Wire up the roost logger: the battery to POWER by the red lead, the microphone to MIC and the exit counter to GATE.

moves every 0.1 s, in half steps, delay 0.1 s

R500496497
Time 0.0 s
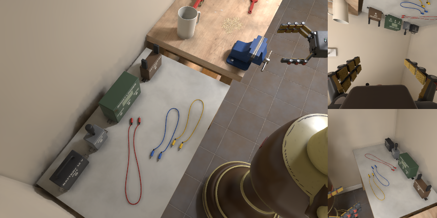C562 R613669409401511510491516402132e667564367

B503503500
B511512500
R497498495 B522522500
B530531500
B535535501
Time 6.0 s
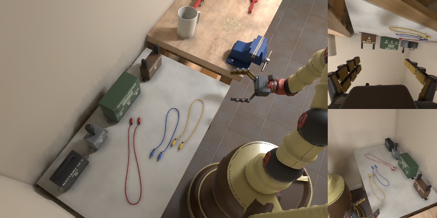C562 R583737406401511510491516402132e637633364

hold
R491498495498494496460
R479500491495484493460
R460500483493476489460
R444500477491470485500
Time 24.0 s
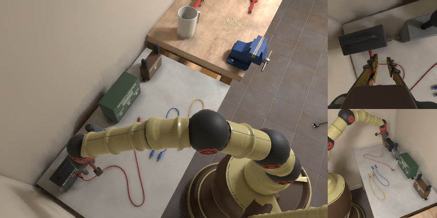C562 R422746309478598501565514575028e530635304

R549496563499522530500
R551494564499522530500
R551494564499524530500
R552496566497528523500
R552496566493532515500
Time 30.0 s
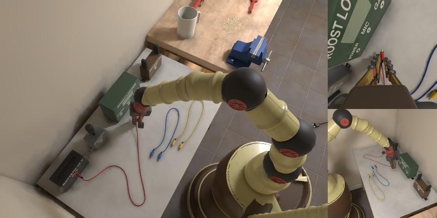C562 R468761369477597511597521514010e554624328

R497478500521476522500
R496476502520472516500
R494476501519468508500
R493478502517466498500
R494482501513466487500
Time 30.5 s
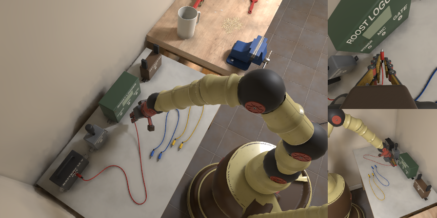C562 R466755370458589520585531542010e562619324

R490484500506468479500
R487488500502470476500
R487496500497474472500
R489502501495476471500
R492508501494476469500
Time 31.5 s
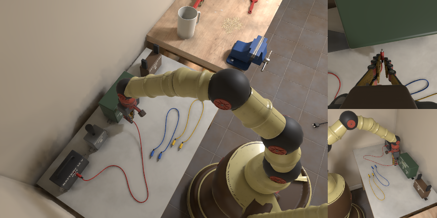C562 R460756370495600502558501581010e544630332

R496500502497486495500
hold
hold
hold
R502496501
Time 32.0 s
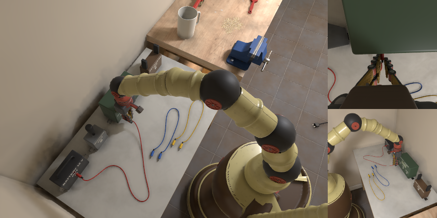C562 R459757370500600499549500587010e541633334

hold
hold
hold
R497496503
R493494505502500501500
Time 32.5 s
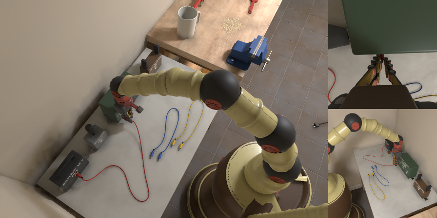C562 R459757371500600499549500587010e541633334

R491496505
R493496505
R495498503
R495496503
R495496503
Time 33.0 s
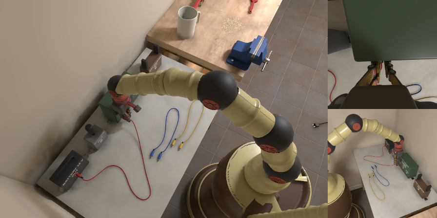C562 R456757372500600500549500587010e539634334

R495496503
hold
hold
R493496505
R491496505
R489494507
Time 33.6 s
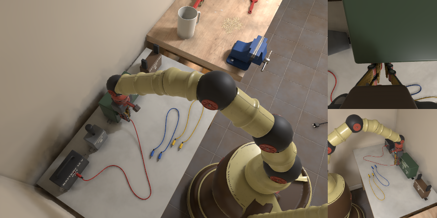C562 R456757372500600500549500587010e538635335

R488494508
R485494509
R485494509
R489494507
hold
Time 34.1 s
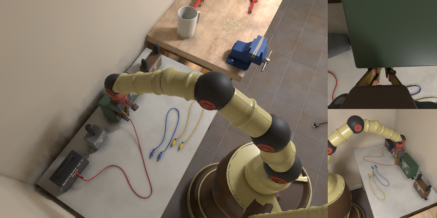C562 R454757373501600499549500587010e537637336

hold
R495494503
R499494502
R501494498
R505494497
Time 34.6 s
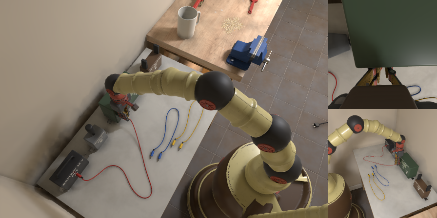C562 R454757373501600500549500587010e537637335

hold
hold
R505494497500500500518
hold
hold
hold
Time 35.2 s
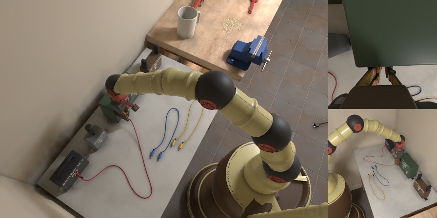C562 R454757373500600500550500587010e538635335

hold
hold
hold
hold
hold
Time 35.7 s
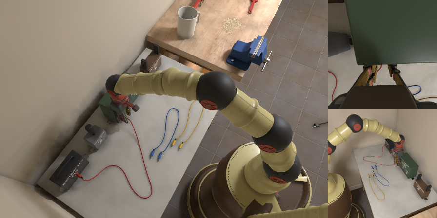C562 R455757373500600500549500587028e538635335

hold
hold
R504492501
R506486499500498500500
R508476496502490504500
R511468493504482508500
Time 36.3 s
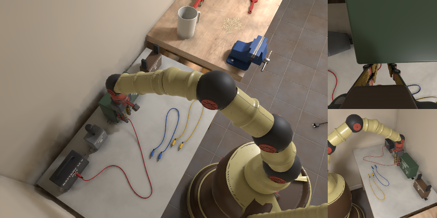C562 R455756373500600500548500588028e539635334

R519462487507478516500
R524464480512476523500
R527470473515474525500
R528476469515474525500
R528484469517476524500
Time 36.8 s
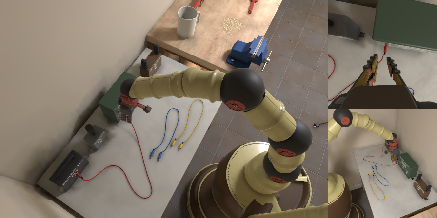C562 R460748368481598509529497596028e551623328

R528488469518476525500
R531492466518476525500
R533494465518476522500
R532494464517472514500
R531496466516468505500
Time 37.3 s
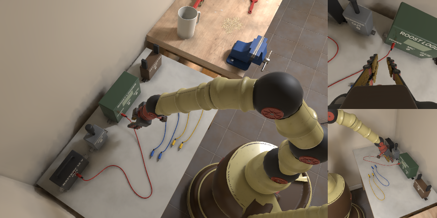C562 R468747359458589518508485598028e567615319

R531496466515466497500
R533498465515466491500
R532498464515466491500
R532498464513466493500
R532498464510466488500
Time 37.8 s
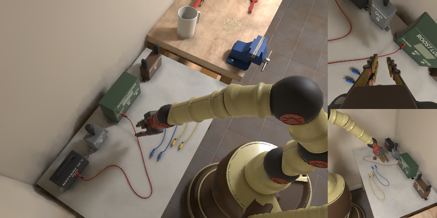C562 R475747349456588517477471593028e575612314

R532500464507468482500
R532504464502472476500
R533510465498474470500
R532512467497476469500
R531516468497476469500
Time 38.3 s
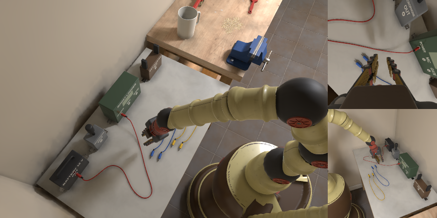C562 R483749340470595509448475582028e577610312

R528520469495474471500
R524524473494472472500
R521524481495472475500
R516520487495470478500
R510514490497472485500
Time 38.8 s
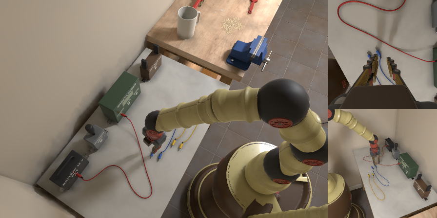C562 R489755333493600502425494566028e568613313

R508508493498476490500
hold
R504496501501496498500
hold
R502496501500500500500
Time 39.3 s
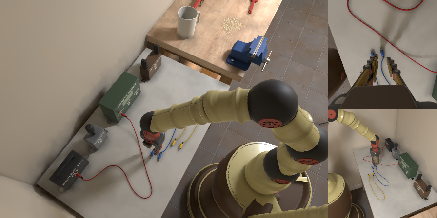C562 R490757332500600500416500555028e564615313

hold
hold
R503514500
R501530498500502500500
R501542498
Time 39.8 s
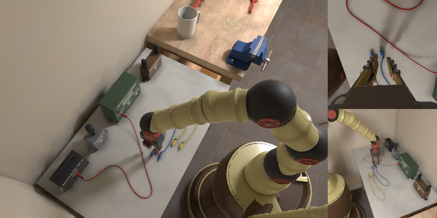C562 R490759332500600500417500555028e563615313

R503540500500502500500
R503530500
R504518501
hold
R504504501
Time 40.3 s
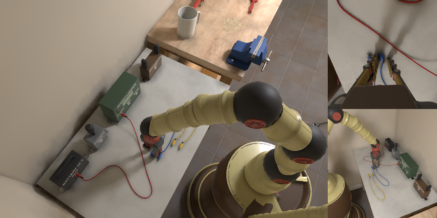C562 R490767332500600500417500556028e557619315

R503504500500500500490
R503504500500500500490
R503504500500500500490
hold
R504504501500500500490
R506502499500500500490
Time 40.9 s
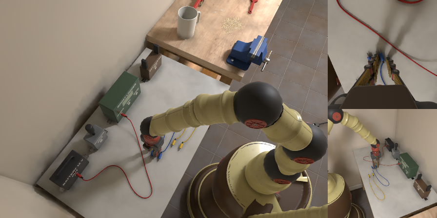C562 R489767332500600500417500556020e557620315

R506502499500500500491
R506502499500500500491
R506502499500500500491
R504502501500500500492
R503502500500500500494
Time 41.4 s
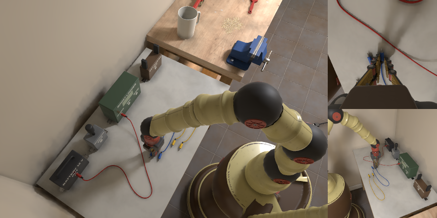C562 R490767332500600500417500556011e557619315

R503502500500500500494
R503500500500500500494
hold
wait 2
R503496503
R503488503500502500500
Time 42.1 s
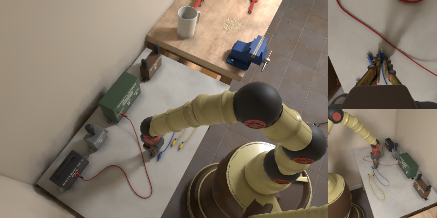C562 R490767332500600500417500556010e557620315

R502474504500510503500
R501460506501518508500
R500452510501526514500
R496448515503530518500
R494450521504530524500
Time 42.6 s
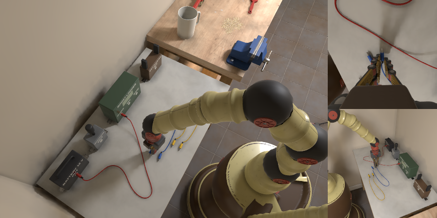C562 R489761333495600501425496566010e563616314

R491454526504526527500
R491460534506524528500
R489464540506522531500
R488474544508522532500
R487480548506524531500
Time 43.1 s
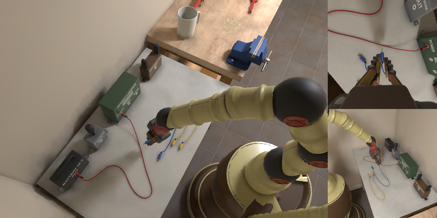C562 R486750341472596509446477581010e577610312

R487488548501528524500
R487492551495532519500
R487496551491534514500
R488496552490534510500
R490496551489534507500
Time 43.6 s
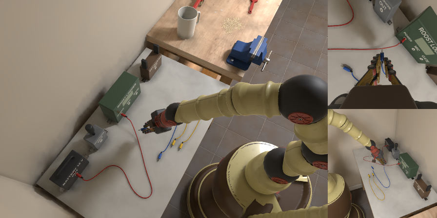C562 R482748354457589517475470592010e579611314

R490496551488536508500
R488498550488536506500
R490496551487534500500
R490498551485530490500
R488500550481526482500
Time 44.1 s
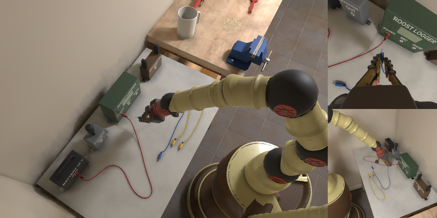C562 R478748367459589521507480598010e574613319

R487502548481524479500
R488504547482524478500
R488510544482524478500
R483516540480524476500
R482526529483526476500
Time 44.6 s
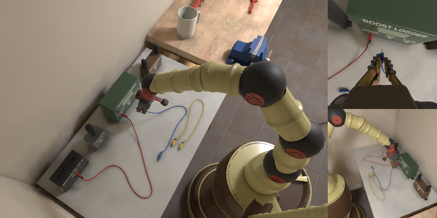C562 R475749380481598511527494596010e561619330

R481530520485526477500
R483528512490524484500
R485520509492522491500
R491508505
R493502505500504500500
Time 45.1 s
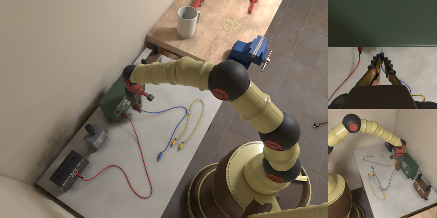C562 R469757385500600500547500588010e546631340

hold
hold
hold
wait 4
R497494503
R493494505497500500500
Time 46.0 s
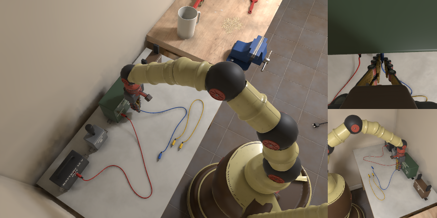C562 R468758386500600500549500587010e545633340

R492494507
R492496507
R495496503
R495496503
R496496505
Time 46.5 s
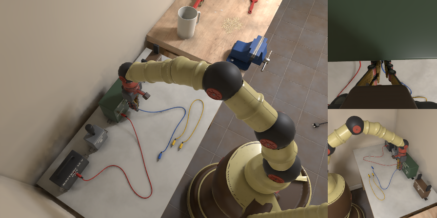C562 R465757387500600499549501587010e543634341

R496496505
R497496503
hold
hold
R495496503
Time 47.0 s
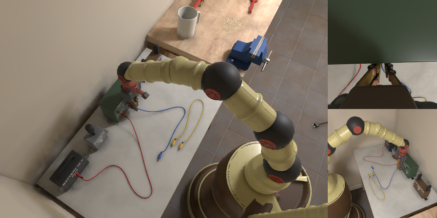C562 R465757387501600499549501587010e542635342

R491496505
R488494508
R488494508
R487494510
R483494512
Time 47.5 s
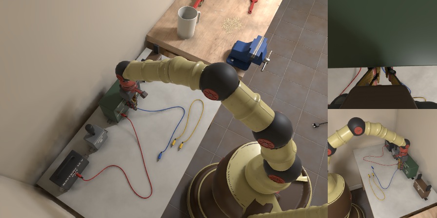C562 R463757388502600498549501587010e541637343

hold
hold
hold
R495492503
R499494502
R503494500
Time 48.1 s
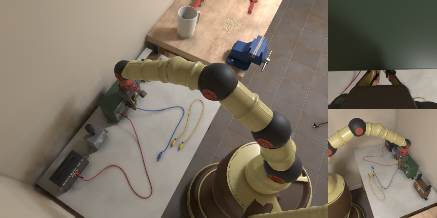C562 R462757389502600498549501587010e540638343

R504494498
hold
R504494498
hold
hold
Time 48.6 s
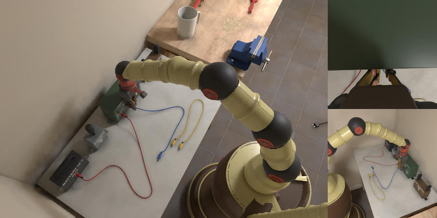C562 R462757389500600499549501587010e541636343

R506494499502500501518
hold
R504494498500500500500
hold
hold
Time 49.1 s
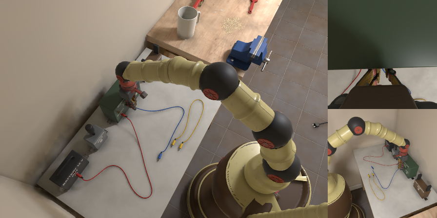C562 R462757389500600500549500587010e542636342

hold
hold
hold
hold
R504496501
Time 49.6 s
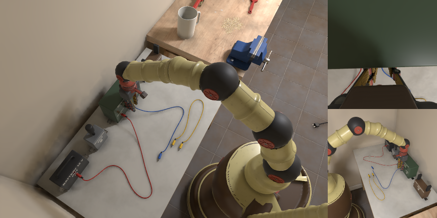C562 R463757388500600499549500587028e542636342

hold
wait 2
R504490498
R505482497
R509470495502492504500
R514462489505482509500
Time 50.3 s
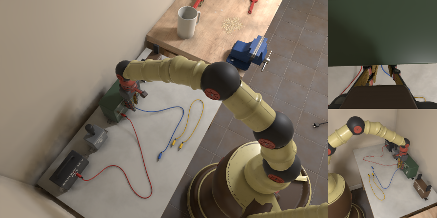C562 R463755388500600500549500587028e542635342

R523460478510478516500
R528464466515476520500
R530472457517474524500
R529480454517474524500
R531488453518476522500
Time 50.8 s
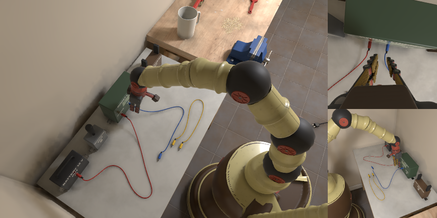C562 R469747380482598510529496596028e556622332

R529492451518476522500
R529494451519476521500
R530494450519474518500
R530496450517470511500
R532498451515466504500
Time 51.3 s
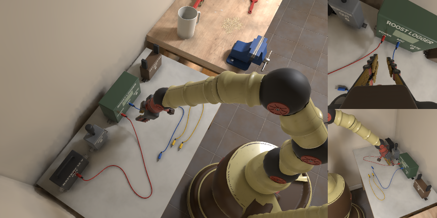C562 R476746367461590520508482598028e572614320

R532498451513466497500
R532496451512466492500
R530496450510466490500
R532498448510464490500
R533498447509466489500
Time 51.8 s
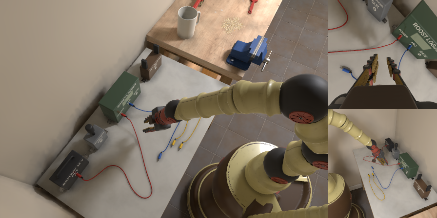C562 R484746354459589518477471593028e580610314

R532498448505468484500
R533500450500472477500
R533504450495474471500
R532510451494474469500
R529516451494474472500
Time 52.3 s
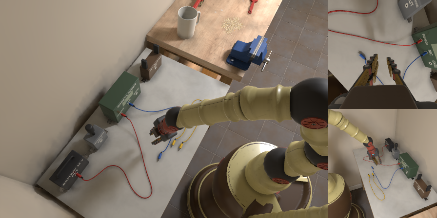C562 R492747340472596510447476582028e583608310

R528522456494474472500
R527526460494472472500
R521528471495470475500
R516524480495470478500
R513518487497474485500
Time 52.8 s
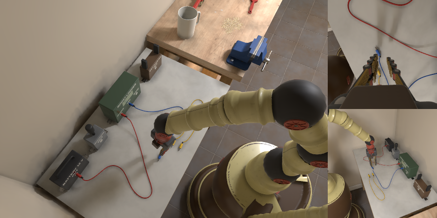C562 R498754330495600502424495565028e575611310

R506510492496478492500
R505502497498486496500
hold
hold
hold
R504514501
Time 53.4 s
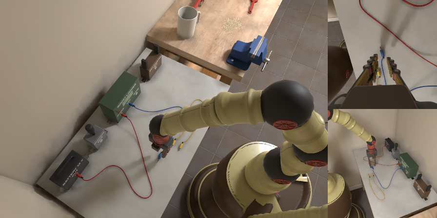C562 R499757329501600500416501554028e570613311

R506530499499498502500
R506542499
R504540501
R504530501502498501500
R504518501
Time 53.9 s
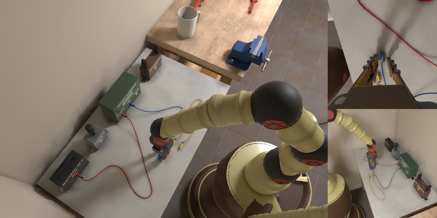C562 R500765329501600499416501554028e565616313

R503506500
hold
R503504500500500500490
R503504500500500500490
R503504500500500500490
